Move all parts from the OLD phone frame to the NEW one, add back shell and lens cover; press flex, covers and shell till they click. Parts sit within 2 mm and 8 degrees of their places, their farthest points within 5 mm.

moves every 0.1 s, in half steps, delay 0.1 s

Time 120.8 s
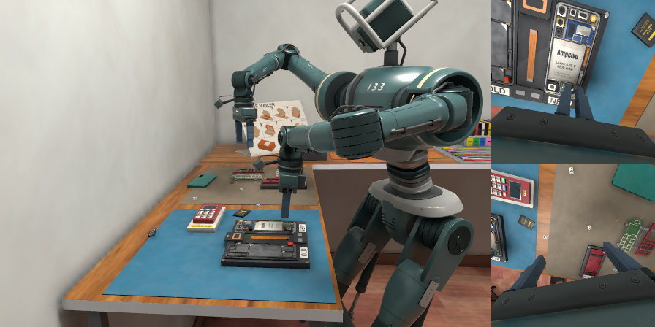C515 R495561570500600500470500595110e539486628 L520598492490599500512501599010e546529420

L500506504
L500504500
L500502500
hold
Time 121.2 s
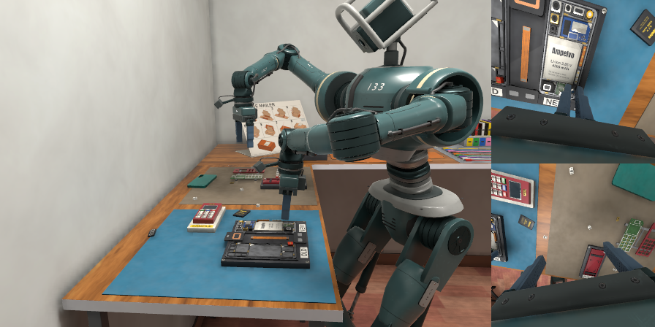C515 R495561570500600500470501595110e539486628 L520599493490599501512501599010e545531421

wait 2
L500504500500502502500
L500510500
L500512500500500500500
L500512500
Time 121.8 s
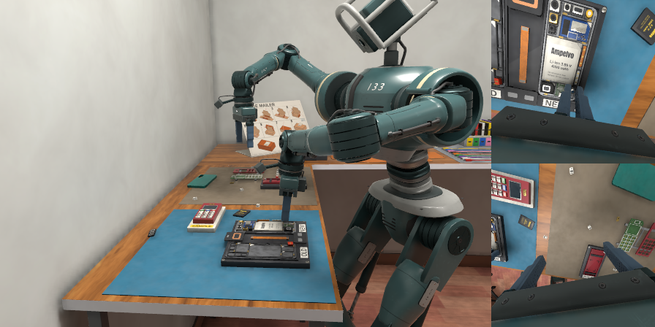C515 R495561570500600499470501595110e539486628 L520601493489599501513501599010e545531421

L500510500
hold
L500502498
hold
hold
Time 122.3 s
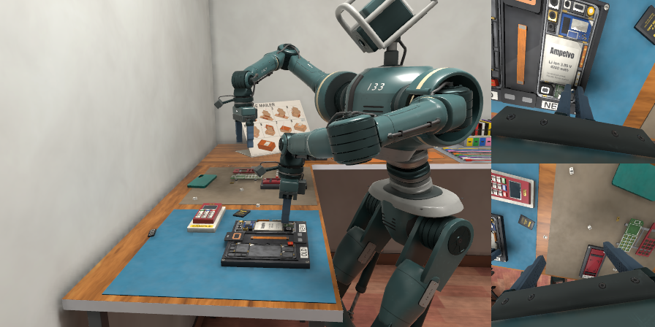C515 R495561570500600499470501595110e539486628 L520602493489599501512501599010e545532422

hold
L500502500500500500505
hold
hold
hold
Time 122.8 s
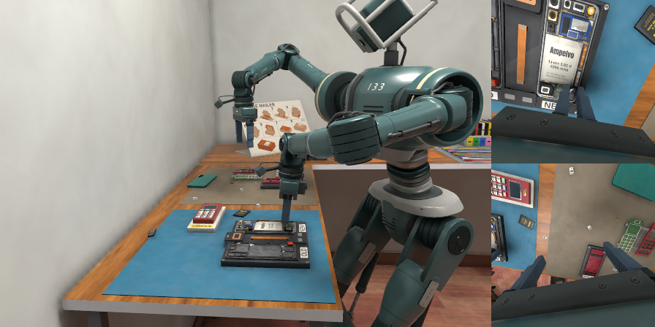C515 R495561570500600499470501595110e539486628 L520602493489599501513501599015e545532422

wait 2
L500488500
L500476498
L499474488
L499480476500500498500
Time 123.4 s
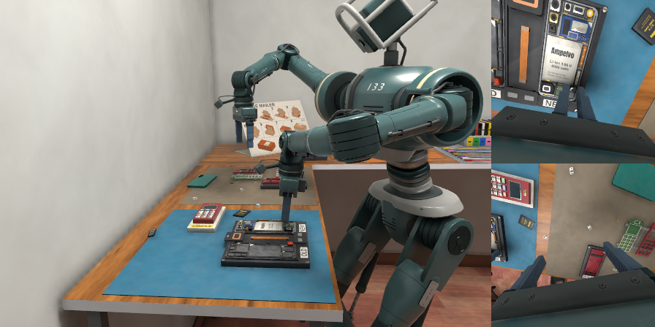C515 R495561570500600499470501595110e539487628 L520600493489599501512501599015e545531421

L500484452500500496500
L500490428499500494500
L500494409499500492500
L499498401499500490500
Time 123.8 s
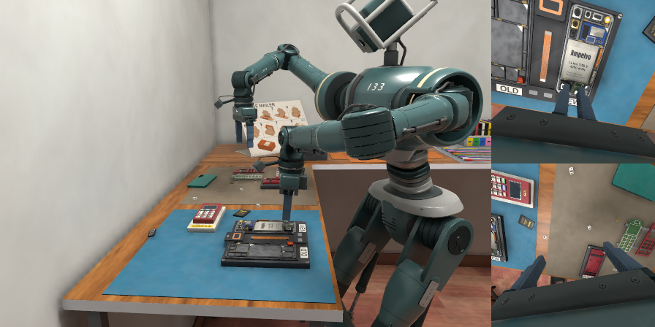C515 R495561570500600499470501595110e539487628 L520596482492600500512501599015e550528413

L499502405499500492500
L499508419499500494500
L498514443498500496500
L500516466498500496500
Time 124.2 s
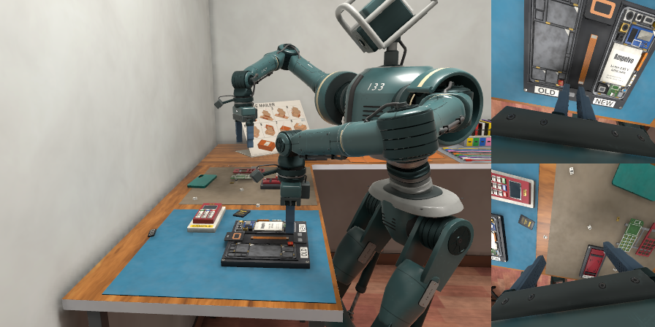C515 R495561570500600499470501595110e539487628 L520596462498600500513500599015e562527401

L500512484
L500508496
L500504500
hold
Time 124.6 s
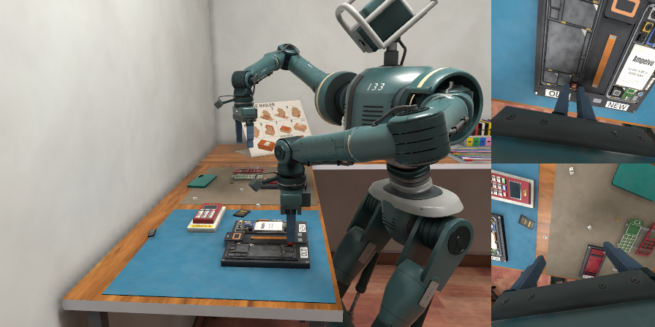C515 R495561570500600499470501595110e539487628 L520599458500600500513500599015e565528400

hold
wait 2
L500504502500496500500
L500510502500494500500
L500512500
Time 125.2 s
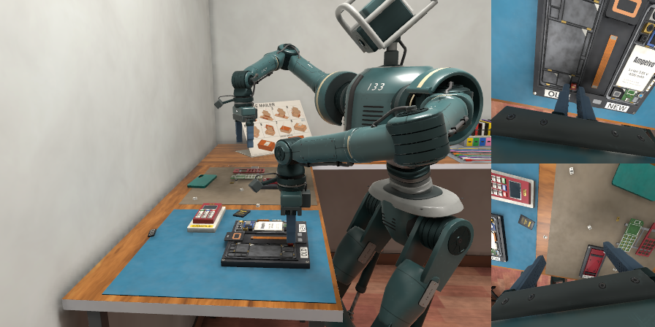C515 R495561570500600499470501595110e539486628 L520600458500600500511500599015e564529400

L500512500
L500508500
L500506500
hold
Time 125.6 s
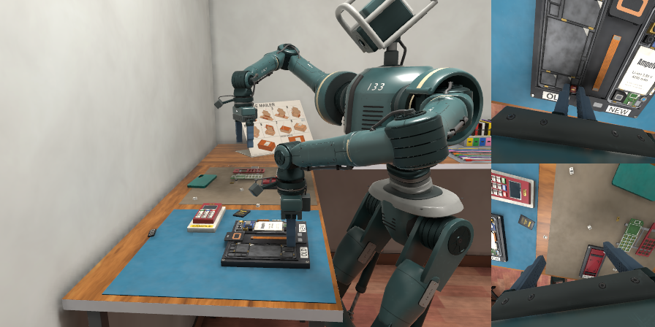C515 R495561570500600500470501595110e539486628 L520602458500600500510500600015e564530400

hold
L500500500500500500497
hold
L500500500500500500497
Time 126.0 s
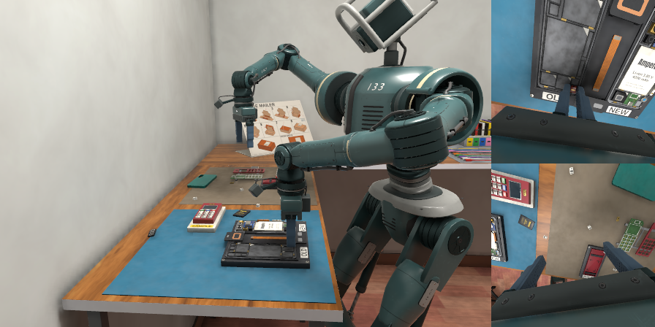C515 R495561570500600499470501595110e539486628 L520602458500600500510500600013e564530400

hold
L500500500500500500497
hold
hold
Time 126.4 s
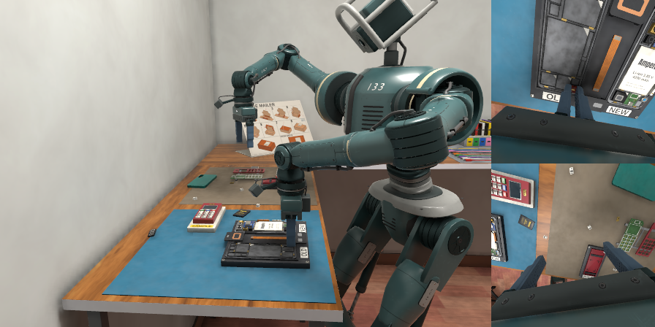C515 R495561570500600499470501595110e539486628 L520602458500600500510500600009e564530400

hold
L500488500
L500476502
L501474510
L503480525
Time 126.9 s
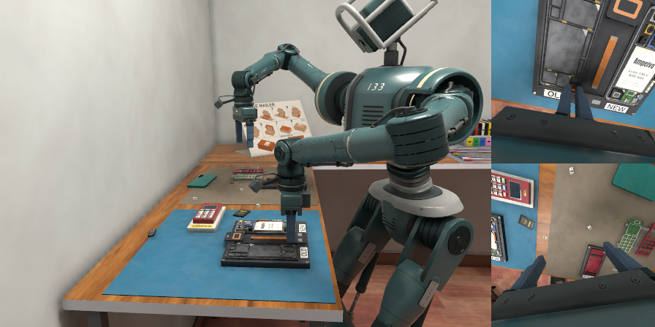C515 R495561570500600499470501595110e539486628 L520599458500600500510500600009e564529400

L506486549500502500500e469488525
L510490572500504500500
L512494588500504500500
L515498598500506500500
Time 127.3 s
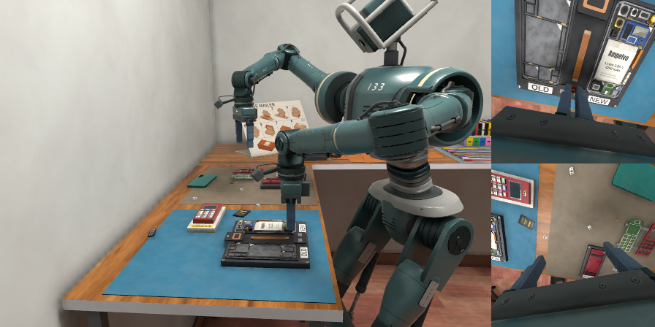C515 R495561570500600500470500595110e539486628 L521596468500600500511501599009e558527405

L514502592
L511506578500504500500
L508512555
L504516535
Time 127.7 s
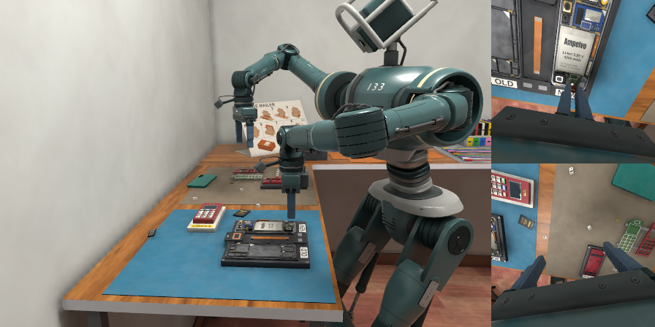C515 R495561570500600500470500595110e539486628 L524597489500600499515501599009e547529418

L502512514
L502508504
hold
hold
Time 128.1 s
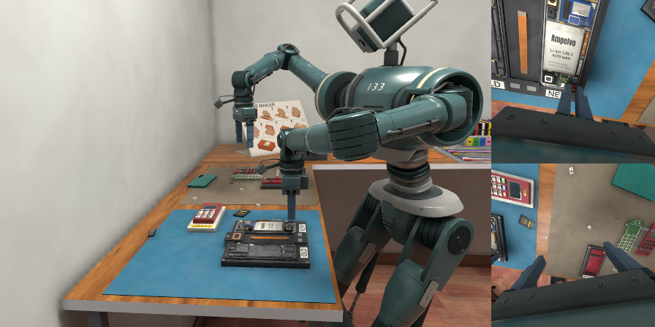C515 R495561570500600500470500595110e539486628 L525599492500600499515501599009e544531422

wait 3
L500504500500502500500
L500510500500504500500
L500512500
L500510500
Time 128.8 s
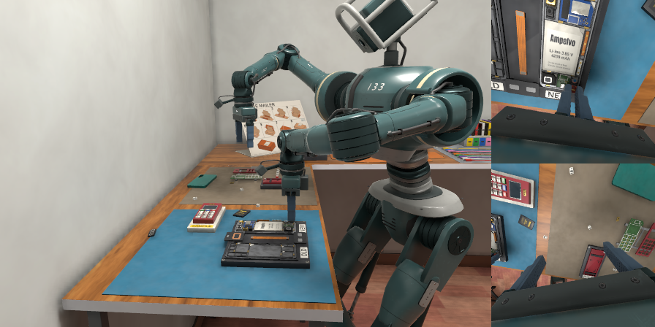C515 R495561570500600499470501595110e539486628 L525600492500600499517501599009e544531422

L500508500
L500506500
L500504500
hold
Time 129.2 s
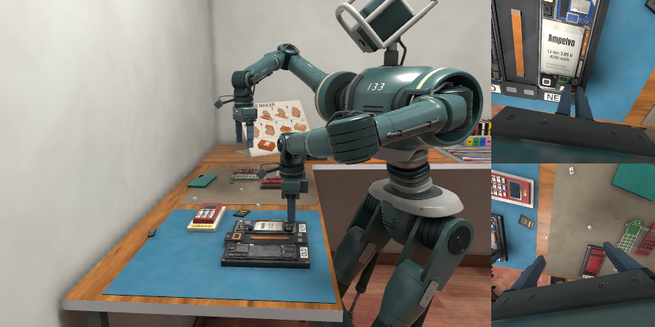C515 R495561570500600499470501595110e539486628 L524602492500600499517501599009e544532422

hold
L500502500500500500504
hold
hold
hold
